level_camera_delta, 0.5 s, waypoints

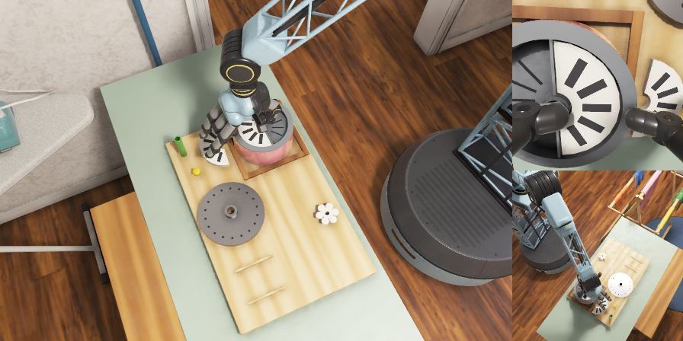R -56 969 575, -1 100 0, -92 -1 -39, 50, tips 0 -38 159, 30 113 167, 0 35 161, -30 107 170. Camera 1076, -3 90 43, 100 3 0

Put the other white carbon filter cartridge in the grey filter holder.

R488470502503511502502t500499502i500509493m500501501r500512492
